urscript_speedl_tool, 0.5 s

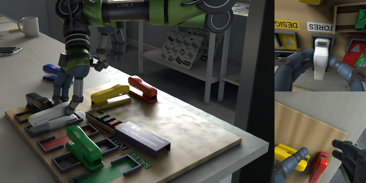R -83 304 935, 0 100 0, 41 0 91, 47, tips 0 -33 145, 12 32 147, -12 31 147. L -183 354 720, -29 95 -15, 57 5 -82, 21, tips 0 20 145, 12 -18 147, -12 -18 147. Camera 1160, 0 40 92, 100 1 0

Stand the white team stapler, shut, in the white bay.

speedl(in_tool([0.000, 0.000, 0.000, 0.00, 0.00, 0.00]), a=5) # right
rq_move(160) # right
set_thumb([0.000, 0.000, 0.000]) # right
set_index([0.000, 0.000, 0.000]) # right
set_middle([0.000, 0.000, 0.000]) # right
speedl(in_tool([0.000, 0.000, 0.000, 0.00, 0.00, 0.00]), a=5) # left
rq_move(169) # left
set_thumb([0.000, 0.027, 0.001]) # left
set_index([0.000, -0.026, 0.001]) # left
set_middle([0.000, -0.024, 0.001]) # left
